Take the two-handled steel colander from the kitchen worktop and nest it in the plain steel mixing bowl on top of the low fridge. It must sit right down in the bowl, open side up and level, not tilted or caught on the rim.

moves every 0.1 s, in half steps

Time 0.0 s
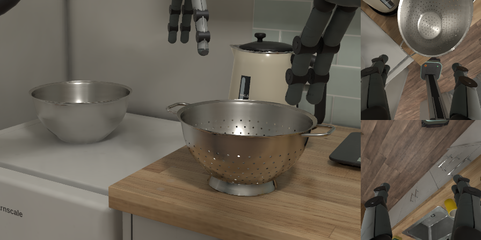C516 R536529364500600500473500596126t500425646i512574647m488574647e463497344 L503529478500600500527500404126t500575645i512426647m488426647e431498458

R496498498 L496498498t500499500i500501500m500501500
L498502500502506496500t500491500i500509500m500509500
L500510500505514491500t500488500i500512500m500512500
L502516502511524487500t500489500i500511500m500511500
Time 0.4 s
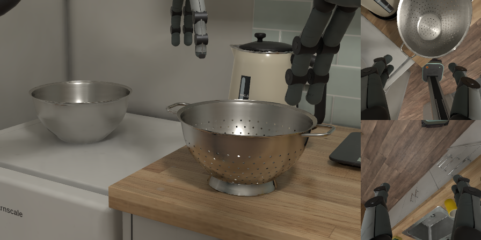C516 R535529364500600500473500596126t500425646i512574647m488574647e463498344 L504530479504600502521501402112t500565646i512436647m488436647e430500458

L502522500514534482500t500492500i500511500m500511500
L498520500518540480500t500493500i500511500m500511500
L494520501520544478500t500494500i500511500m500511500
L490514499522546478500t500494500i500511500m500511500
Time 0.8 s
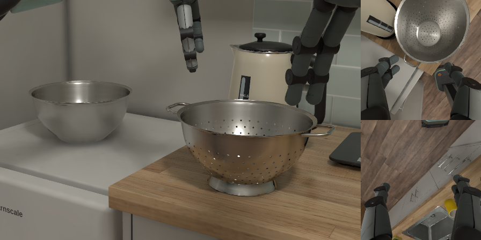C516 R535529364500600500473500596126t500425646i512574647m488574647e463498344 L504534479518598510497511401094t500558646i512447647m488447647e424510454

L486508497522546480500t500494500i500511500m500511500
L481502494522546480500t500493500i500511500m500511500
L475500493524546479500t500492500i500511500m500511500
L471498491524546479500t500491500i500512500m500512500
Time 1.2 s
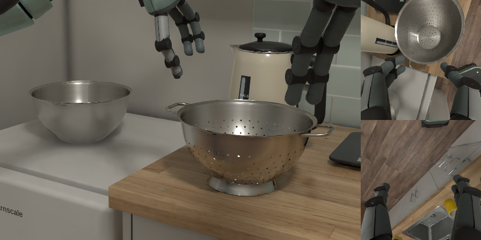C516 R535529364500600500473500596126t500425646i512574647m488574647e463497344 L501535478539591517466532412071t500549646i512461647m488461647e413521450

L469498489526546479500t500491500i500512500m500512500
L468500487526546481500t500491500i500505500m500505500
L470504485526544483500t500491500i500505500m500505500
R498498500 L474510487526544483500t500489500
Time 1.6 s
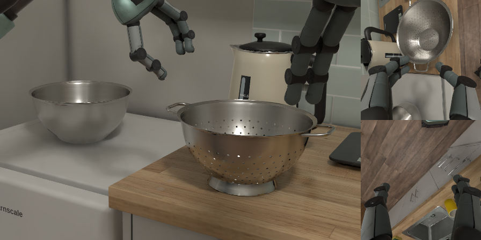C516 R535529364500600500473500596126t500425646i512574647m488574647e463497344 L496536476556581518446552434051t500538646i512470647m488470647e400531447

L478518486529544485500t500499499
L482528486531544485500t500493498i500508498m500508498
L484536486531544485500t500495500i500501500m500501500
L486540485529540487500t500492499i500504499m500504499
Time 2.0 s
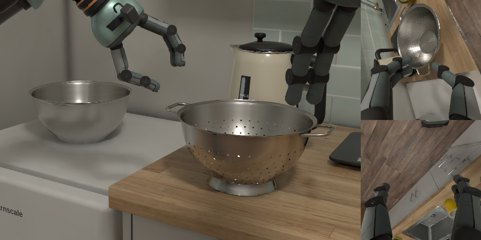C516 R536529364500600500473500596126t500425646i512574647m488574647e463497344 L493541473568572515437568462040t500532645i512475646m488475646e386537446

L489540487527536487500t500486497i500508498m500508498
L489538489523530490500t500499500i500498500m500498500
L489534493519522492500
L491520495513514495500t500506502
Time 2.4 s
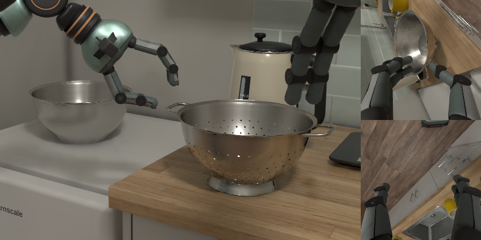C516 R535529364500600500473500596126t500425646i512574647m488574647e463497344 L491549471576564511437577490036t500527645i512474646m488474646e375540445

L496510496
hold
hold
hold
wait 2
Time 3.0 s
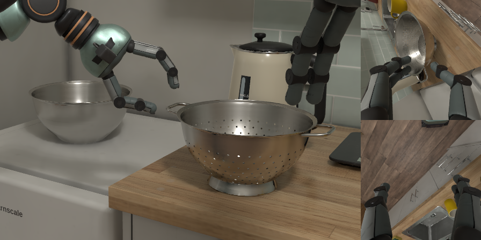C516 R536529364500600500473500596126t500425646i512574647m488574647e463497344 L491550471577563510437577492039t500529645i512472646m488472646e373540445

L496494498
hold
hold
hold
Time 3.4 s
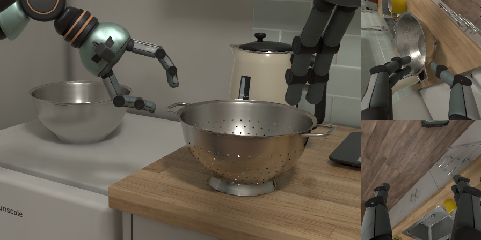C516 R535529364500600500473500596126t500425646i512574647m488574647e463497344 L491550471577563511437578492039t500529645i512472646m488472646e373540445

L506514499t500495500i500504500m500504500
L516530500
L524542501500500498500t500495500i500504500m500504500
L528544503t500495500i500504500m500504500
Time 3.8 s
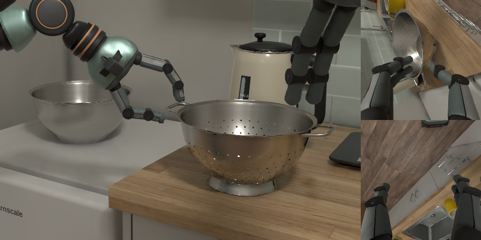C516 R535529364500600500473500596126t500425646i512574647m488574647e463497344 L494555471577563510438578492031t500524645i512476646m488476646e375540444

L528540503t500495500i500504500m500504500
L526532503t500495500i500504500m500504500
L518522502t500495500i500504500m500504500
L514514501t500495500i500504500m500504500
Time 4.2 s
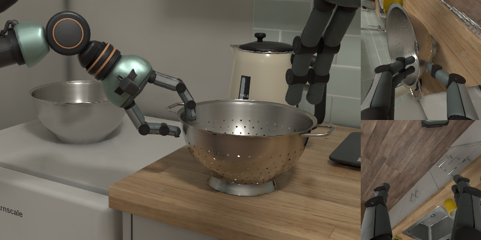C516 R536529364500600500473500596126t500425646i512574647m488574647e463497344 L500563472577563510438578492020t500518645i512481646m488481646e378539444

L506506499t500495500i500504500m500504500
Lt500495500i500504500m500504500
Lt500501500i500504500m500504500
Li500504501m500504501
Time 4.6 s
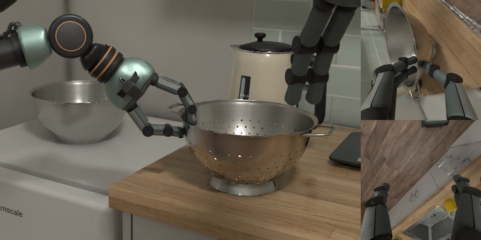C516 R535529364500600500473500596126t500425646i512574647m488574647e463497344 L501564471577563510438578492013t500515646i512485646m488485646e379539444

Li500504500m500504500
Li500505500m500505500
Li500506500m500506500
Li500505500m500505500
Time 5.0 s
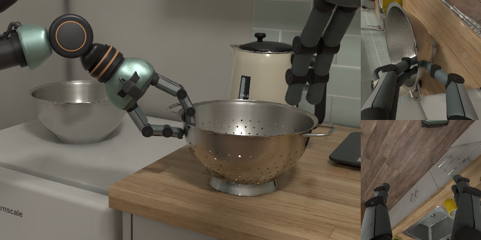C516 R536529364500600500473500596126t500425646i512574647m488574647e463497344 L501564471577563510438578492010t500517646i512490647m488490647e379539444

Li500505500m500505500
Lt500497499i500502499m500502499
Lt500490496i500507496m500507496
Lt500482492i500512493m500513493
L496500500t500479489i500516491m500517491
Lt500480490i500515492
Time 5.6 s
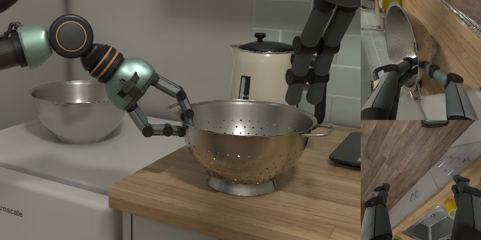C516 R536529364500600500473500596126t500425646i512574647m488574647e463497344 L501564472577563510438578492002t500512644i512494645m488493646e379539444

Li500516493m500517492
Lt500482491
Li500516492
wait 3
L498490496500500498500
L495480494500500496500
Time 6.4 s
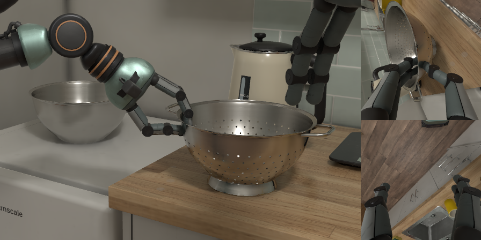C516 R536529364500600500473500596126t500425646i512574647m488574647e463497344 L501563471577563510438578492001t500512644i512494646m488493646e379539444

L495468490499500494500
L495456487501500492500
L494446483501500490500
L494442483503500488500t500483492i500519490m500517491
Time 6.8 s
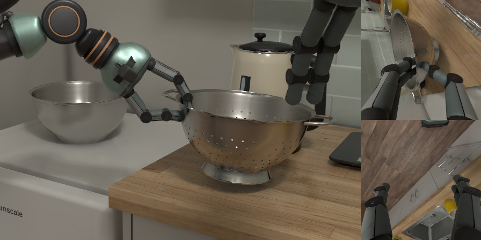C516 R536529364500600500473500596126t500425646i512574647m488574647e463497344 L500555469580560510441580492002t500511643i512492647m488493646e379539442

L495456487
L497478494501500494500
L498492498
hold
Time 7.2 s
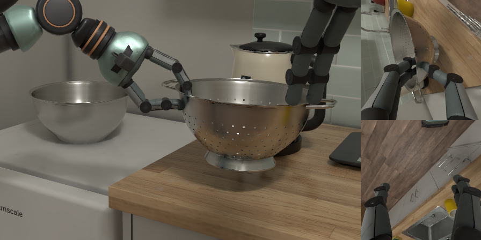C516 R536529364500600500473500596126t500425646i512574647m488574647e463497344 L500551468581558511443582492002t500511643i512492647m488493646e378539440

hold
hold
hold
L498492498i500520489
hold
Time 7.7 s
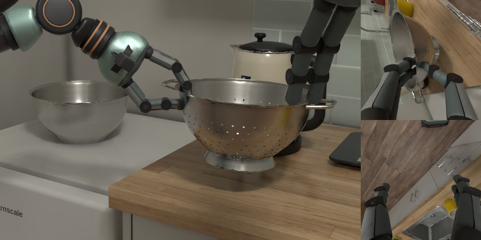C516 R536529364500600500473500596126t500425646i512574647m488574647e463497344 L500551468581558511443582492002t500511643i512492647m488493646e378539440

hold
hold
L474494503502496496500
L446490506502492496500
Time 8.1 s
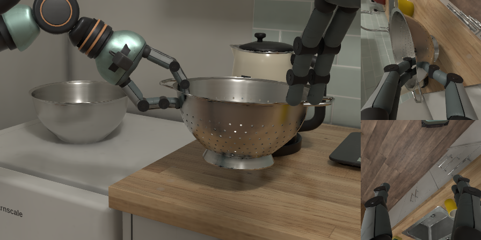C516 R536529364500600500473500596126t500425646i512574647m488574647e463497344 L497551468581557512443582491002t500511643i512493647m488493646e377540440

L419486513502488496500
L402482520502486496500
L393482533502480496500
L392484544502474496500
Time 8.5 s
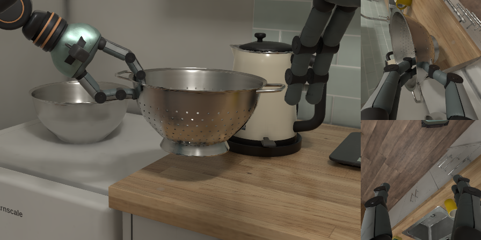C516 R535529364500600500473500596126t500425646i512574647m488574647e463497344 L478548473580556522446583485002t500511643i512493647m488493646e360541441

L397482557502468496500
L405482568502462496500
L414480582502458496500t500484493i500520488
L421482591502454496500
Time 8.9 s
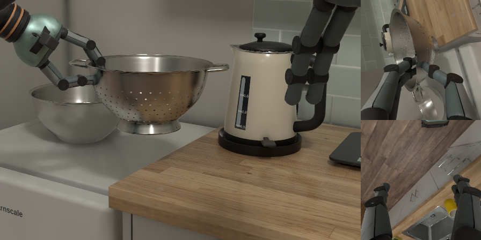C516 R535529364500600500473500596126t500425646i512574647m488574647e463497344 L459545488572556542452583472002t500512643i512493647m488493646e343537454

L432482602502452498500
L445484604502450498500
L455486609504448498500
L460488613504448498500
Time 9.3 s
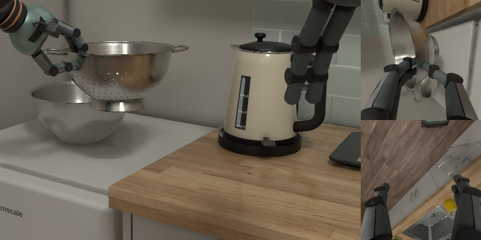C516 R535529364500600500473500596126t500425646i512574647m488574647e463497344 L448543510554556563465583457002t500512643i512493647m488494646e339529474

L464490614502450500500
L468488618502450500500
L470492618504450498500
L472494616504452498500
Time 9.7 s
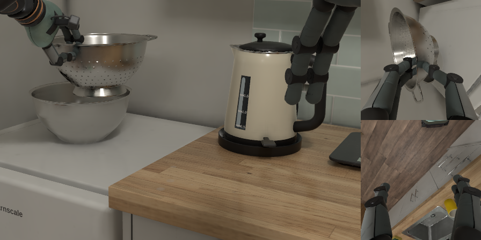C516 R535529364500600500473500596126t500425646i512574647m488574647e463497344 L442542535529556578481583447001t500512643i512493647m488494646e345522488

L473494605504456500500
L477494591502462500500
L482494574502470500500i500521487
L486494556502478500500
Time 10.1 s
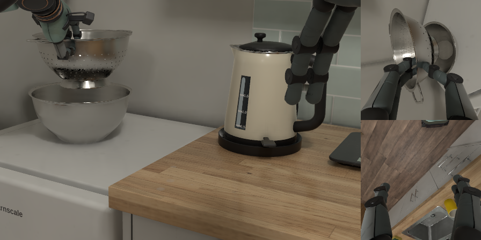C516 R536529365500600500473500596126t500425646i512574647m488574647e463497344 L438542553510556582494583444002t500512643i512493647m488494646e353519494

L489494529504488500500
hold
hold
hold
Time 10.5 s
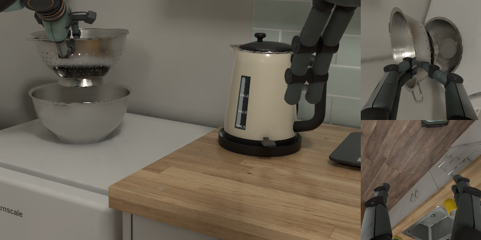C516 R535529364500600500473500596126t500425646i512574647m488574647e463497344 L437542556507556583497583444002t500512644i512493647m488493646e354518494

L498496496504500502500
hold
L498504498
L496518498504500502500
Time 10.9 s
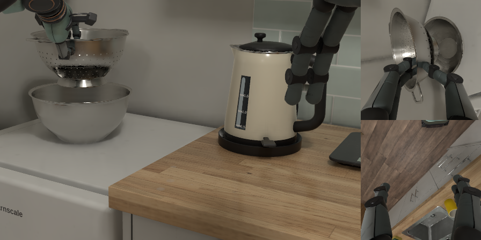C516 R536529364500600500473500596126t500425646i512574647m488574647e463497344 L437543556506556583496583445002t500512644i512493647m488494646e355519494

L496536498
L496548498504500504500
L496556496
L496560496t500485494
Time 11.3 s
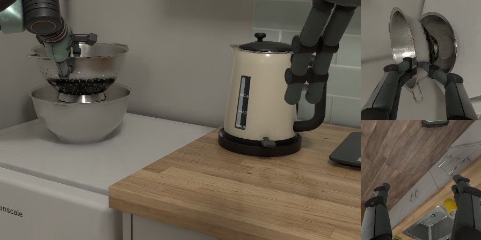C516 R535529364500600500473500596126t500425646i512574647m488574647e463497344 L436554556505555583494583445002t500512644i512493647m488494646e356523489

L498558496
L498550496
L500538496496500500500
L498528498486500499500
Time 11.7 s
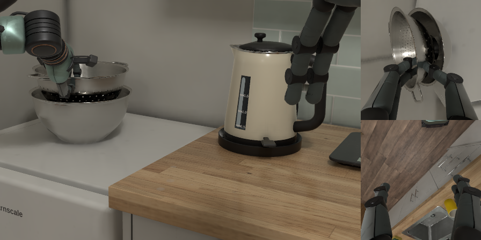C516 R535529364500600500473500596126t500425646i512574647m488574647e463497344 L436565556505558582494582443002t500512644i512493646m488494646e357527484

L498520502480500500500
L498518504478500502500
L498514502480500502500
L498508500486500501500
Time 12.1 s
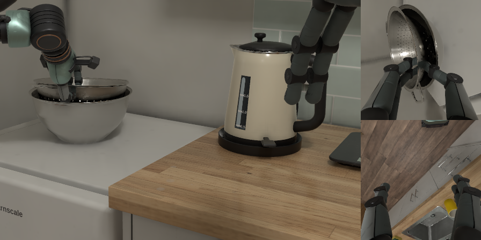C516 R535529365500600500473500596126t500425646i512574647m488574647e463497344 L436570557504570571493571430001t500512644i512494646m488494646e359524488

L498504498492500501500
L498500496496500500500
hold
hold
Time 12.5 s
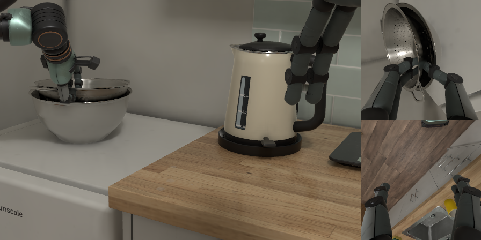C516 R535529364500600500473500596126t500425646i512574647m488574647e463497344 L436571557504572569493569428001t500512644i512494645m488495646e359523489

hold
L498494496500500500500t500492497i500510495m500508496
L498492496t500499500i500500501m500501500
L499488494t500501500i500498500m500499500
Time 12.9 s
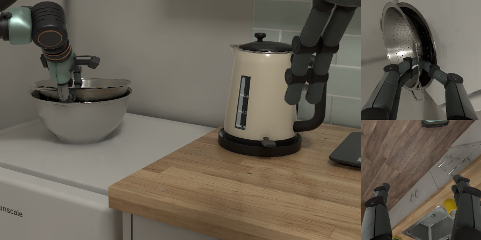C516 R535529364500600500473500596126t500425646i512574647m488574647e463497344 L436570557504573569493569428003t500513645i512493646m488493647e359523489

L499486490t500503500i500497500m500497500
L497486490t500503500i500497499m500497499
L497486490t500508500i500489500m500488500
L497486490t500519500i500480500m500480500
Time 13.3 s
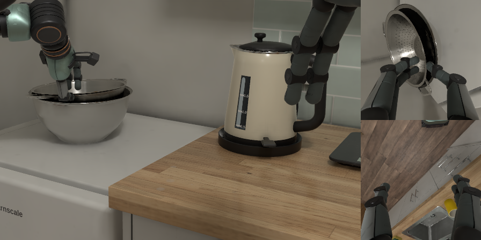C516 R535529364500600500473500596126t500425646i512574647m488574647e463497344 L436568556504572569493569428017t500521645i512486646m488487646e358523489

L499484490t500527499i500478500m500475500
L497482490t500525498i500482500m500481500
L497480488t500514499
L497472490t500501500
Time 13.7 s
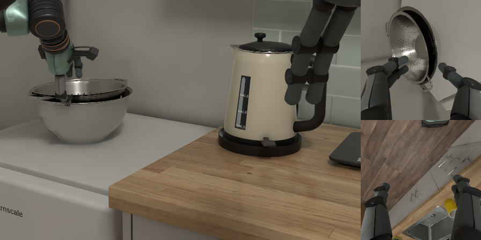C516 R535529364500600500473500596126t500425646i512574647m488574647e463497344 L436564554504572569493569428063t500545644i512466646m488466646e358522490

L499464494498500500500t500492501
L511460509492500499500
L523460524484500500500t500495501
L532466533480500498500
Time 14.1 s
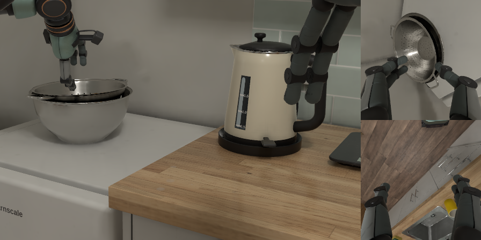C516 R535529364500600500473500596126t500425646i512574647m488574647e463497344 L439557557504577563493563423056t500538645i512465646m488465646e360519494

L532476533480500498500
L520486520488500499500
hold
L498496496500500500500
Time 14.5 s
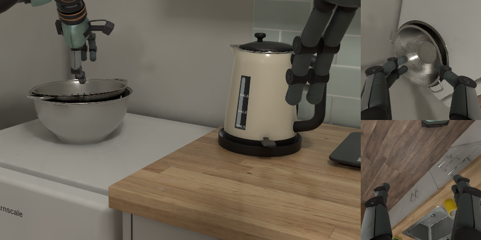C516 R536529364500600500473500596126t500425646i512574647m488574647e463497344 L443555561504582557493557418055t500537645i512465646m488465646e367516497

hold
L498498498
L502508504
L509516509
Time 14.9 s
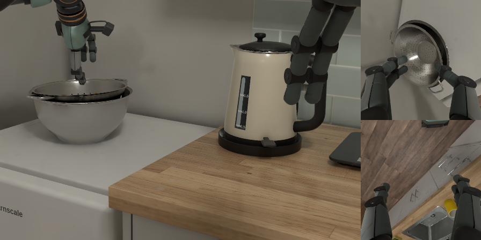C516 R535529364500600500473500596126t500425646i512574647m488574647e463497344 L444557561504582557494557418055t500537645i512465646m488465646e368516497

L511520511
L511520511
L507520505
L502516502
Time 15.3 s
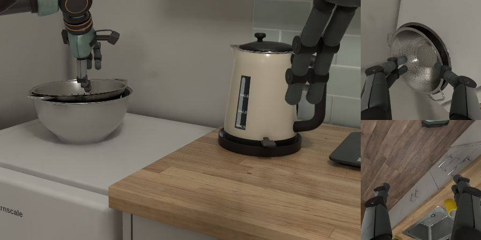C516 R536529364500600500473500596126t500425646i512574647m488574647e463497344 L446561564504582557494557418055t500537645i512465646m488465646e372517495

L498512496
L496510496
hold
L498500498
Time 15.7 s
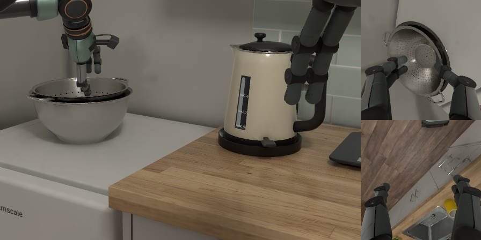C516 R535529364500600500473500596126t500425646i512574647m488574647e463497344 L446563564504582557494557418055t500537645i512465646m488465646e372518494

hold
hold
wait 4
L500496496
hold
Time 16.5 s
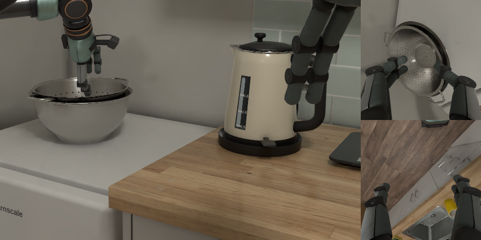C516 R535529364500600500473500596126t500425646i512574647m488574647e463497344 L446564564504582557494557418055t500537645i512465646m488465646e372518494

hold
hold
L497476492
L496456484
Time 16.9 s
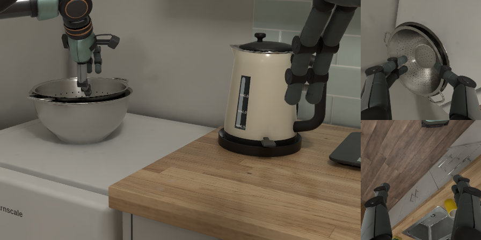C516 R535529364500600500473500596126t500425646i512574647m488574647e463497344 L446562563504582557494557418055t500537645i512465646m488465646e372518494

L495440468
L495438450
L493436438
L493440432
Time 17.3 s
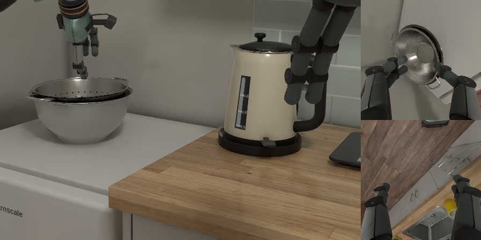C516 R535529364500600500473500596126t500425646i512574647m488574647e463497344 L445550555505582557494558419055t500537645i512465646m488465646e368517496

L494450440
L495462450
L497476470
L497490488
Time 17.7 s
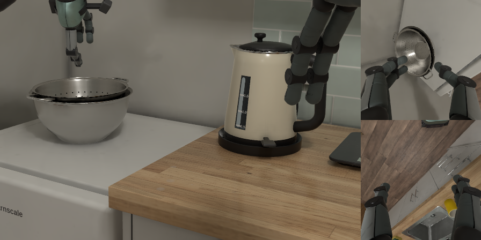C516 R535529364500600500473500596126t500425646i512574647m488574647e463497344 L445542545504582557494558418055t500537645i512465646m488465646e367517496

hold
hold
hold
hold
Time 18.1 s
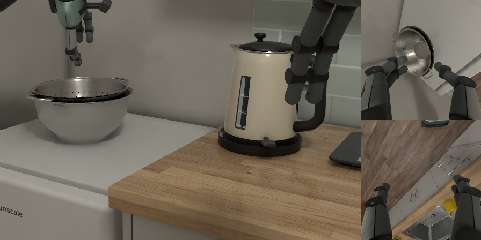C516 R535529364500600500473500596126t500425646i512574647m488574647e463497344 L444542545504582557494557418055t500537645i512465646m488465646e367517496

hold
hold
hold
hold
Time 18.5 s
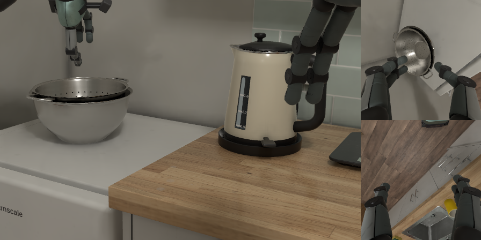C516 R535529364500600500473500596126t500425646i512574647m488574647e463497344 L444542545504582557494557418055t500537645i512465646m488465646e367517496

done
